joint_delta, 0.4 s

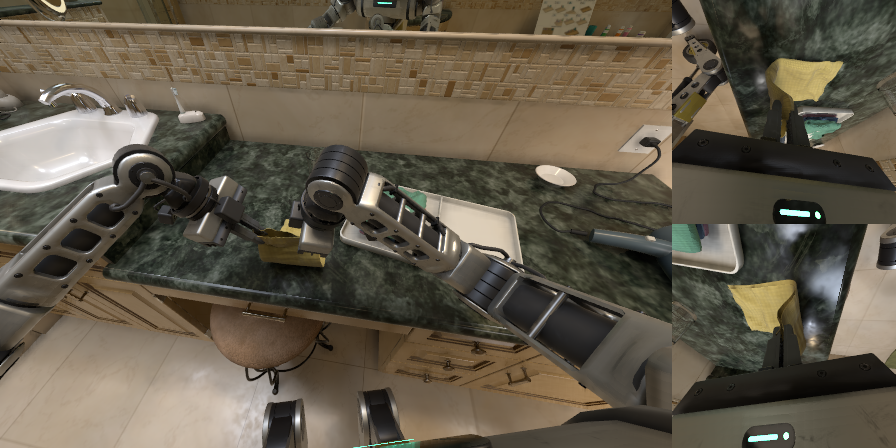R joints 43 10 -52 115 35 -107 -14, 406 16 104, 32 23 -92, -94 18 -28, 2. L joints 39 40 -37 112 -106 86 118, 428 114 103, 11 -51 -85, 91 -29 29, 9. Torso joints 347. Base. Head -6 48. Camera 118 -8 463, 67 -7 -74, -10 -99 0

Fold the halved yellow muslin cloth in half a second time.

R543511527429606518493501 L565450475406526563508499 T499 B500500500
